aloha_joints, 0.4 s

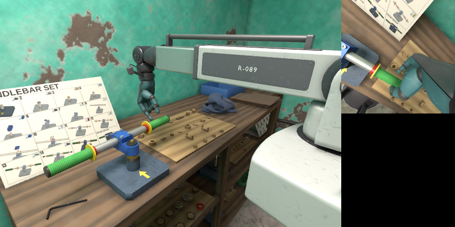R joints -14 90 146 1 -99 2, 588 151 148, -71 -14 -69, 68 15 -72, 23, tips 15 19 122, 15 76 123, 6 36 87, -8 31 78, -18 32 70. Torso joints 687. Base. Camera -58 510 433, 77 -53 -36, -56 -83 2
[-0.238, 1.570, 0.146, 0.014, -1.732, 0.033, 0.24, 0.015, 0.019, 0.122, 0.015, 0.076, 0.123, 0.006, 0.036, 0.087, -0.008, 0.031, 0.078, -0.018, 0.032, 0.070, 0.687, 0.000, 0.000, 0.000]

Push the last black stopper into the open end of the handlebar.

[-0.257, 1.527, 0.128, -0.006, -1.679, -0.039, 0.24, 0.015, 0.018, 0.122, 0.014, 0.076, 0.123, 0.006, 0.036, 0.087, -0.008, 0.031, 0.077, -0.018, 0.033, 0.070, 0.687, 0.000, 0.000, 0.000]
